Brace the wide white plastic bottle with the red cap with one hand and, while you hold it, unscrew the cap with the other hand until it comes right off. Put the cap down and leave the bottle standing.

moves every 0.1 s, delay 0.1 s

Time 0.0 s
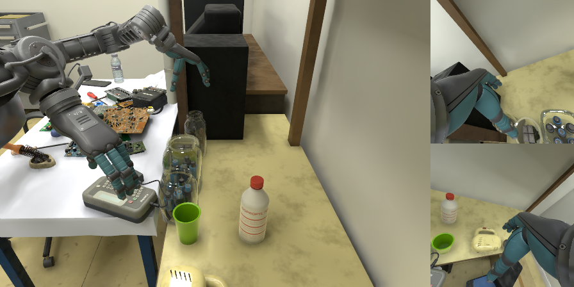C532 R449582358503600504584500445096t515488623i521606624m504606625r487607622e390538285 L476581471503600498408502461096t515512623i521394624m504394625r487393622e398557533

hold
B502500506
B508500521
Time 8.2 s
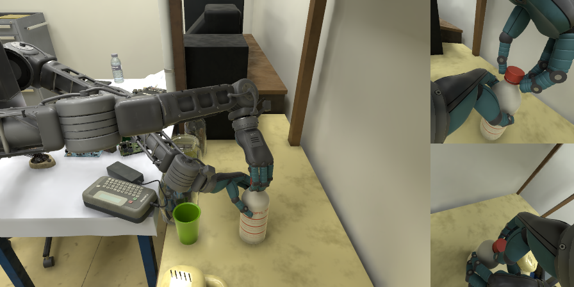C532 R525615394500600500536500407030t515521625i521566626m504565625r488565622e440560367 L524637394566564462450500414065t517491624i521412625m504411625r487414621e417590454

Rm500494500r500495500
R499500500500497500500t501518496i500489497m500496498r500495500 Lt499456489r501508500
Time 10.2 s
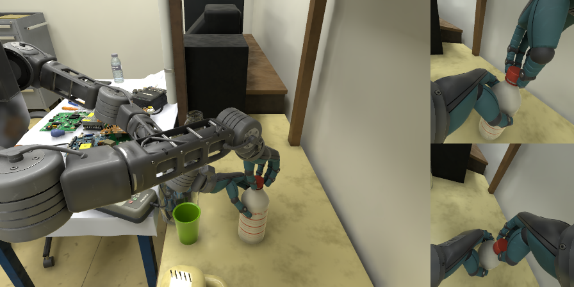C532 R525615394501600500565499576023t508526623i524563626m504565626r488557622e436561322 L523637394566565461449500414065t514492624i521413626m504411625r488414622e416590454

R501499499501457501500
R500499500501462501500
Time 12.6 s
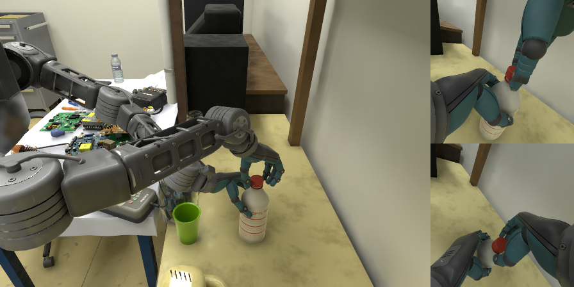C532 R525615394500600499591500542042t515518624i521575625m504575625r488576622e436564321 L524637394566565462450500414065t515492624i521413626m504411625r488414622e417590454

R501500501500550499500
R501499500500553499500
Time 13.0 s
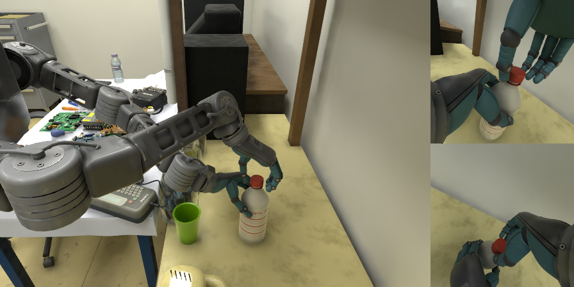C532 R525615394501600501596500474042t515518624i521575625m504575625r488576622e439565329 L524637394566565462450500414065t515492624i521413626m504411625r488414622e416590454

R500501500499554500500
R499501501499552501500e503500567
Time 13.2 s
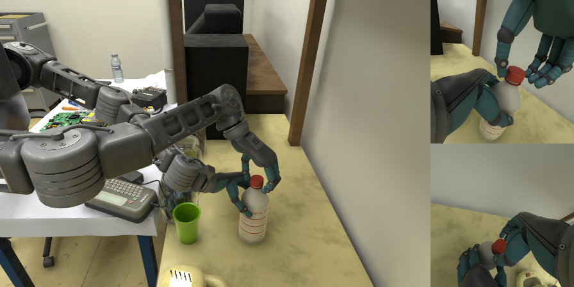C532 R525615394501600500580499440042t515518624i521575625m504575625r488576622e441564339 L524637394566565462450500414065t515492624i521413626m504411625r488414622e417591454

R499501501499543501500
R499500501499531501500
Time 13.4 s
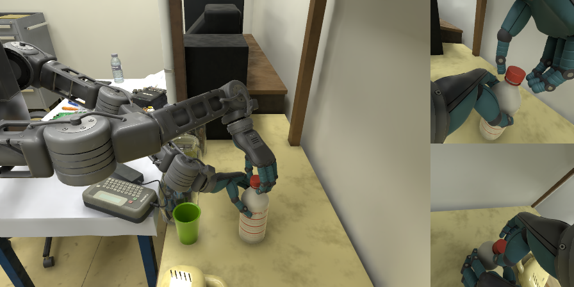C532 R525615394500600500555500416042t515518624i521575625m504575625r488576622e441564351 L523637394566565462450500414065t515492624i521413626m504411625r488414622e416590454

R498501499500517500500
R498501499500506500500
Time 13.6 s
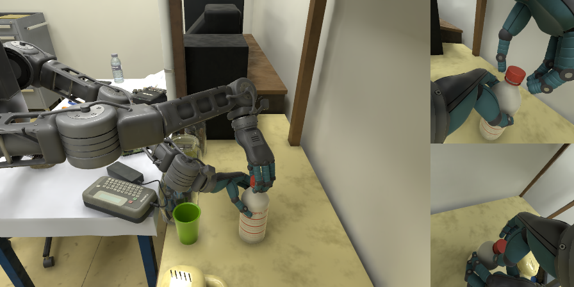C532 R525615394500600500538500408042t515518624i521575625m504575625r488576622e441564363 L524637394566565462450500414065t515492624i521413626m504412625r488414622e416590454

R499501499
hold
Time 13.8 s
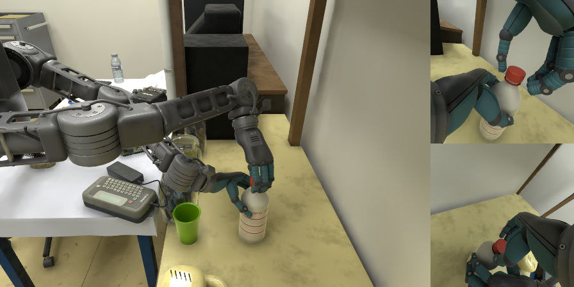C532 R525615394500600500536500407042t515518624i521575625m504575625r488576622e440564365 L524637394566565462450500414065t515492624i521413626m504411625r488414622e416590454

Rt500502500i500497500m500498500r500497500
R500500500t500505500i500495500m500495500r500495500
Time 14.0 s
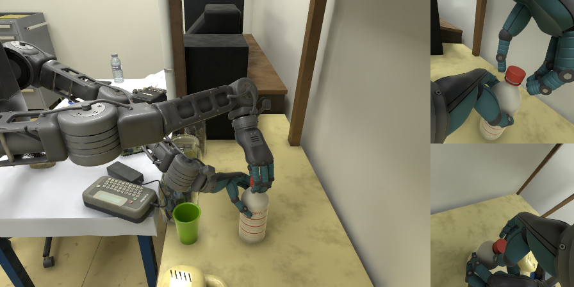C532 R525615394500600500536500407042t515518624i521575625m504575625r488576622e440564365 L524637394566565462450500414065t515492624i521413626m504412625r488415622e416590454

Ri500495500r500495500
Rt500504500i500495500m500495500r500494500
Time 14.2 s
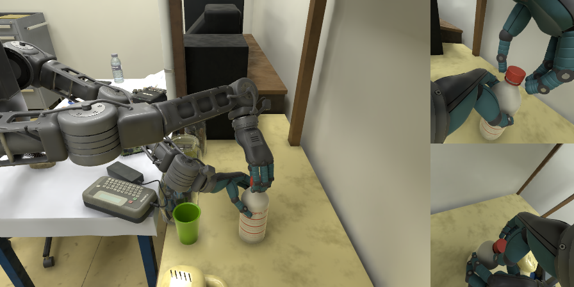C532 R525615394500600500536500407036t515521624i521572625m504572625r488572622e440564365 L524637394566565462450500414065t515492624i521413626m504412625r488415622e416590454

Rt500499500i500495500m500495500r500494500
Ri500495500m500495500r500494500
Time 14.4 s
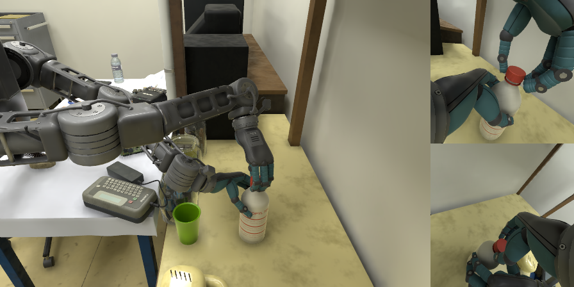C532 R525615394500600500536500407032t515522624i521569625m504570625r488569622e440564365 L524637394566565462450500414065t515492624i521413626m504412625r488415622e416590454

Ri500495500m500495500r500494500
Ri500499500m500495500r500494500
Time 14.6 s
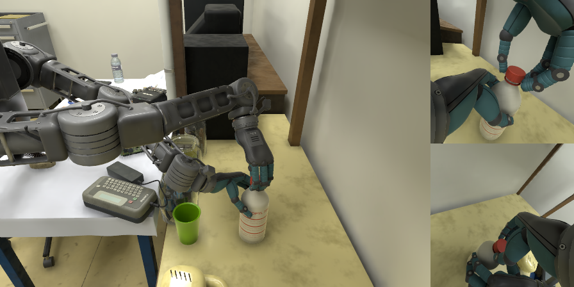C532 R525615394500600500536500407031t515521624i521567626m504566625r488566622e440564365 L523637394566565462450500414065t515492624i521413626m504412625r488415622e416590454

Rm500495500r500494500
Rt501512498i500493498m500498499r500497500
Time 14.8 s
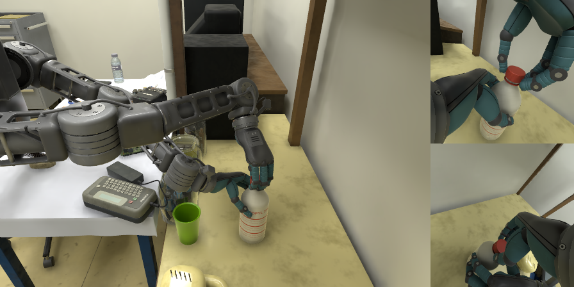C532 R525615394500600500536500407030t515520624i521566626m504565626r488562622e440564365 L523637394566565462450500414065t515492624i521413626m504412625r488415622e416590454

Rt502529492i499484495m500494497
Rt504539486i499478492m501490495
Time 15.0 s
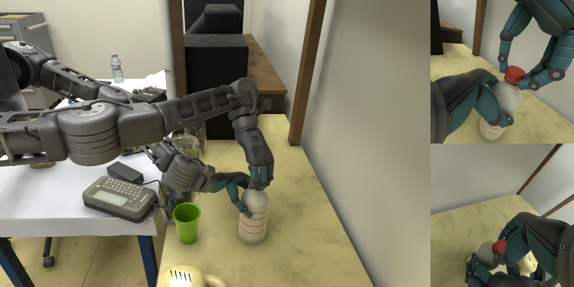C532 R525615394500600500536500407028t515522624i521565625m504564626r488560622e440564365 L523637394566565462450500414065t515492624i521413626m504412625r488415622e416590454

Rt503535487i499479492 Lt503454488m501515498r500507500
R500500500500492500500t502529490i499480493r500498500
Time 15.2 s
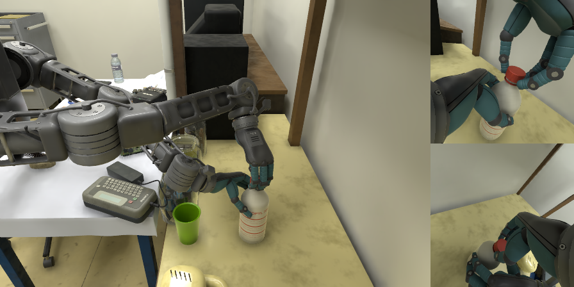C532 R525615394500600500536500407026t516525624i521565625m504565625r488560622e440564365 L523637394566565462450500414065t515492624i521413626m504412625r488415622e416590454

R500500500500480500500m500488495
R499500498500466500500e504495446 Le501500500
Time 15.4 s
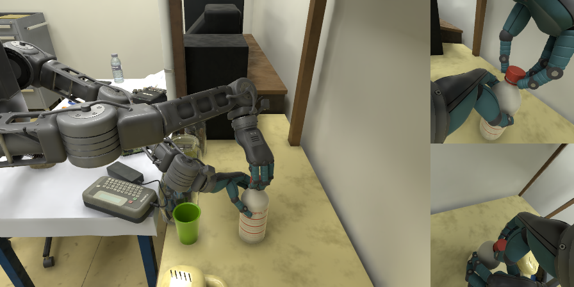C532 R525615394500600500543500410025t516525624i521565625m504565625r488559622e440564364 L523637394566565462450501414065t515492624i521413626m504412625r488415622e416590454

R499500498500456500500t502532488i499478492
R499499499501450501500t502537485i500476490m502487494
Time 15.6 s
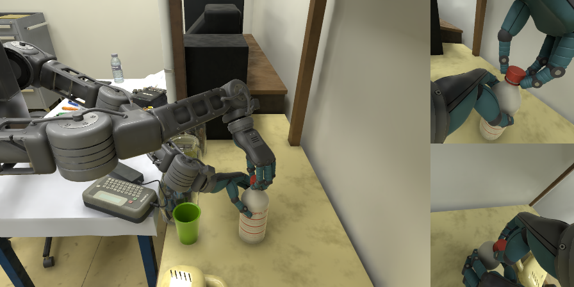C532 R525615394501600499565499424025t517525624i520565625m503564625r488558622e441564354 L523637394566565462450501414065t515492624i521413626m504412625r488415622e416590454

R499499499501447501500t502540482i500474489m502486494e492498441 L500501501499500500500
R499500499501445500500
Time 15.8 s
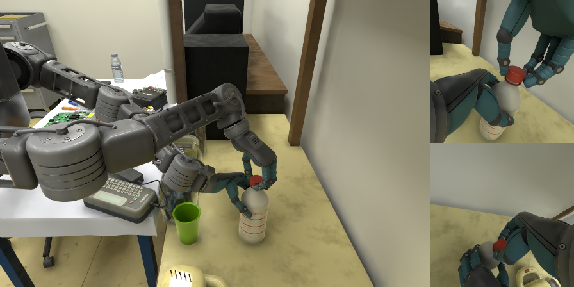C532 R525615394500600500587500451025t517525624i522564625m504564625r488558622e441563341 L523637394566565462450501414065t515492624i521413626m504412625r488415622e417590454

R499500499501445500500t501540482i495476490
R500500500501448500500t504539483m500484494e490505467 Le500499501
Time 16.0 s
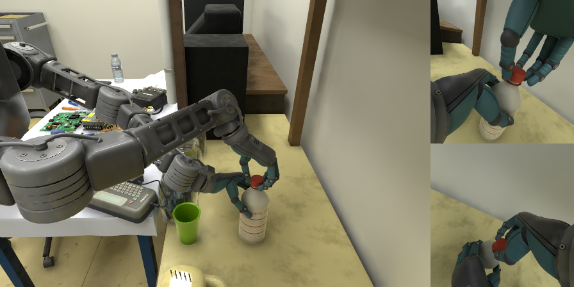C532 R525615394500600500599500487023t515526624i529561625m505565625r488558622e439563331 L523637394566564461449500414065t515492624i521413626m504412625r488415622e417590454

R500500499500452500500e492501479 Le500500501
R500500498500455501500
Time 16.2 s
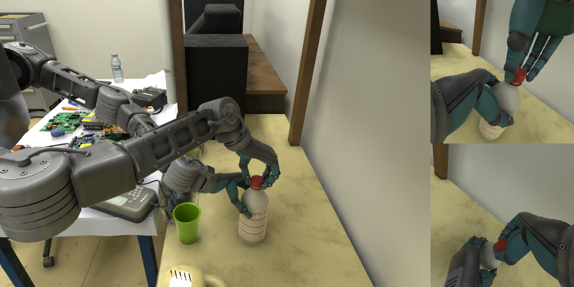C532 R525615395501600500597500523025t515525624i518564625m503565626r488558622e437564324 L523637394566564461449500414065t515492624i521413626m504412625r488415622e417590454

R500500497501456501500i502473489m502485493
R501499498501457501500
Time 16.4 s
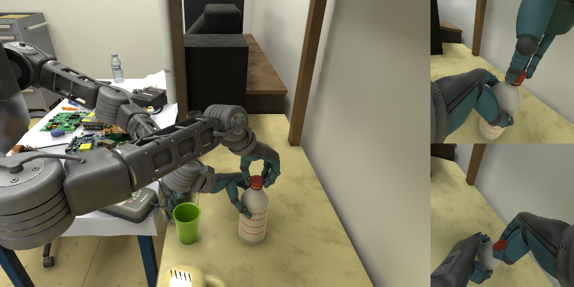C532 R524615394500600499586500551023t519526624i517565625m502563625r488558622e436564321 L523637394566564461449501414065t515492624i521413626m504412625r488415622e417590454

R501499498501457500500t498538483
R501498500501457500500i493477490
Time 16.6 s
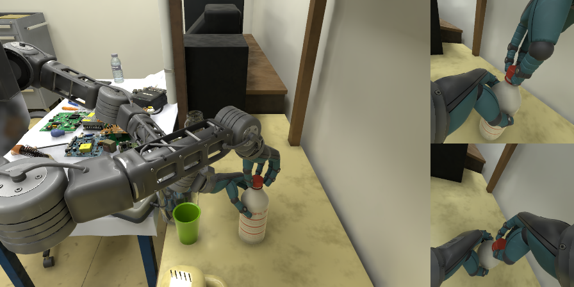C532 R525615394500600500568500574022t516526624i529561625m503565626r488558622e436567322 L523637394566564462450500414065t515492624i521413626m504412625r488415622e417590454

R501500499501457501500t504538483m502483492
R501499500500462501500t509537484m502480491
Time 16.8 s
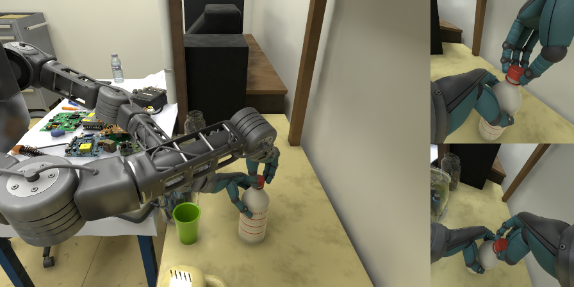C532 R525614394501600500543500590021t510528623i529559625m503567626r488558622e437570326 L524637394566564461450500414065t516492624i521413626m504412625r488415622e417590454

R501499500500469500500
R500498500500481500500t512536484i492479490m501478490
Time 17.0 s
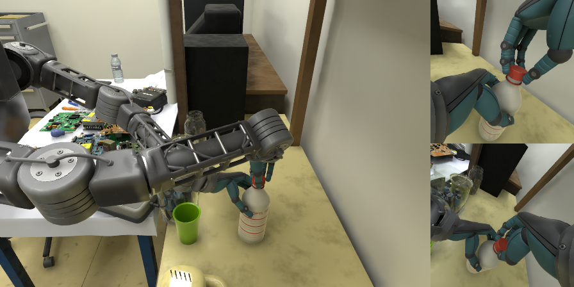C532 R525614394500600500518500598021t509528623i528560625m504568626r488558622e440570336 L524637394566564461450500414065t516492624i521413626m504412625r488415622e417590454

R500498500t513536484i491478489
Rt513534486i490479490
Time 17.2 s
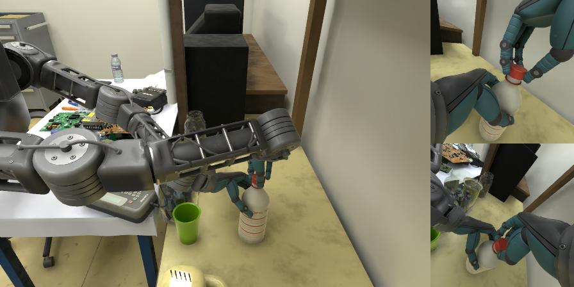C532 R525614394500600500507499600020t510528623i532558624m504568626r488558622e441568344 L524637394566564461450500414065t516492624i521413626m504412625r488415622e417590454

R500499500500500500500t512527490i488483492m500481492
Rt511525491m500483493
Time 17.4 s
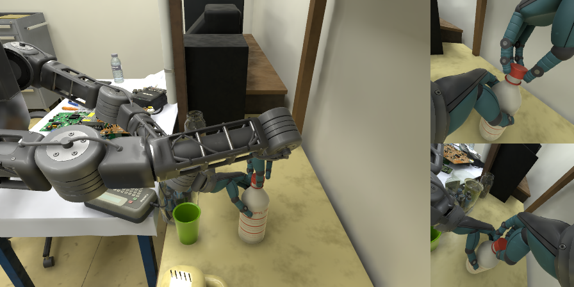C532 R525613394500600500507500600020t513528623i531558624m505567626r488558622e441568346 L524637394566564461450500414065t516492624i521413626m504412625r488415622e417590454

hold
Rt504531488i497479491
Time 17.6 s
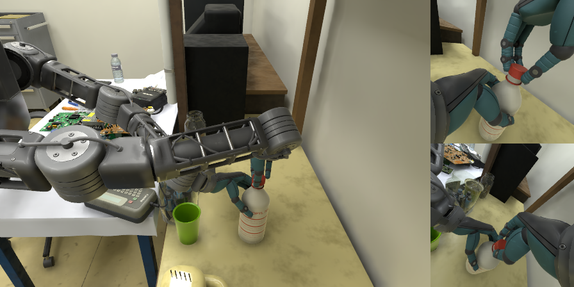C532 R525613394500600501506499600023t521526624i521563625m503564625r488558622e441568345 L524637394566564461449500414065t516492624i521413626m504412625r488415622e417590454

R500499498t499537484i500477490m502486494
R500496498t497539483i500476490
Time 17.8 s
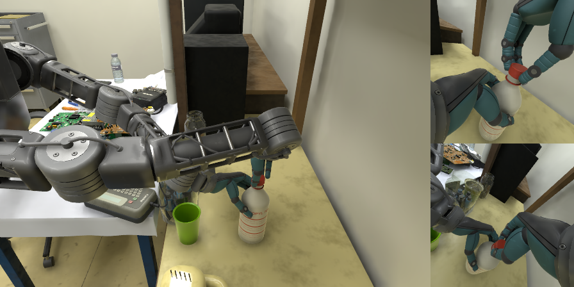C532 R525613394500600501506499600022t524526624i521563625m503562625r488558622e441568345 L524637394566564462449500414065t516492624i521413626m504412625r488415622e417590454

R500492499i498475489
R500488499t496538483i496474488
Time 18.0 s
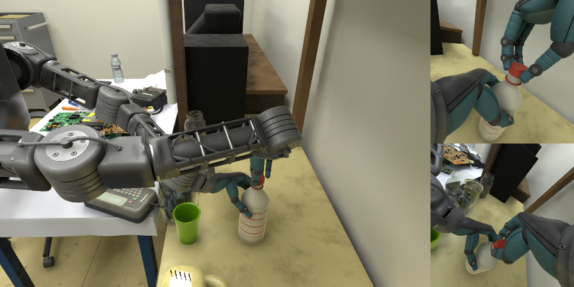C532 R525612394500600501507499600021t523527624i525562625m505564625r488558622e441568345 L523637394566564462449500414065t516492624i521413626m504412625r488415622e417590454

R502486495500502500500t497535485i494476489 Lt501454488i498526496r501507499
R504488487500506500500t497528490i495481492m500486494
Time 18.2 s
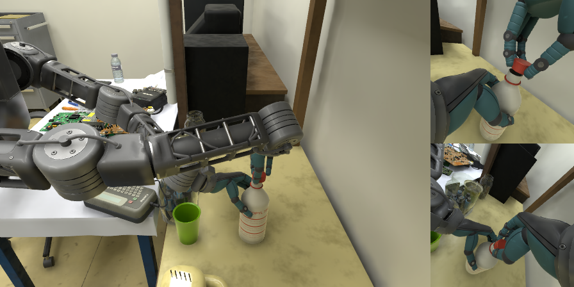C532 R525610394500600500507499600022t520526624i521562625m505565626r488558622e441567345 L524637394566564462450500414065t516492624i521413626m504412625r488415622e417590454

R507493477500512500500t498527490i501484494m500487494
R510498467500516500500i503485495e497499470
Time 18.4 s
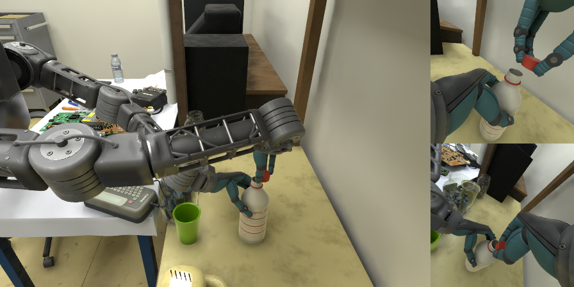C532 R526607391500600500512499599022t519526624i517562625m504564625r488558622e441566343 L524637394566564461450500414065t516492624i521413626m504412625r488415621e417590454

R513502461500519500500t497527491e494500469
R514507460500520500500e493502471
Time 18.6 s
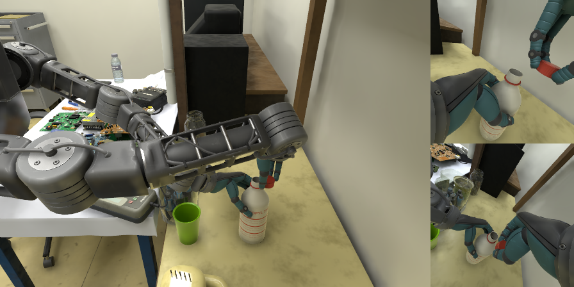C532 R528607384500600500524500597022t519527624i519562625m504565625r488558622e440566337 L524637394566564461450500414065t516492624i521413626m504412625r488415621e417590454

R512515462500520500500e493506472
R511521465500520500500
